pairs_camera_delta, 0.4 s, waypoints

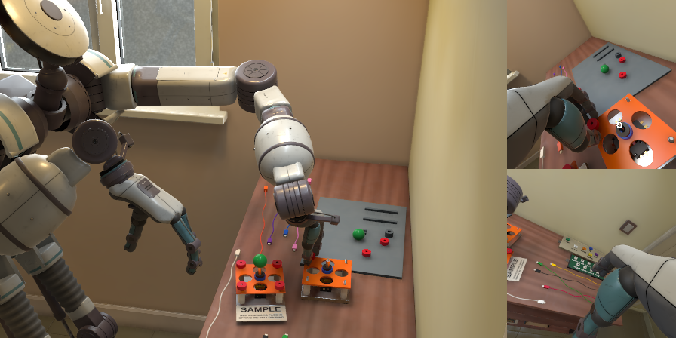R -177 162 1322, -1 89 45, 92 19 -35, 119, tips 21 -14 152, 30 130 154, 6 130 155. L 145 218 1764, -1 89 47, -28 44 -85, 23, tips 22 -37 153, 33 -80 155, 9 -80 155. Base. Camera 1059, 1 -89 -45

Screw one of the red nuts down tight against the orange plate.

R: position x=+0 y=+0 z=+0 | L: position x=+0 y=+0 z=+0 rotation rx=+0.0 ry=+3.4 rz=+1.7 grip=-8 thumb thumb_x=+0 thumb_y=-4 thumb_z=+0 index index_x=+0 index_y=+6 index_z=+0 middle middle_x=+0 middle_y=+4 middle_z=+0 | base forward=+0 left=+0 turn_left=+0.0
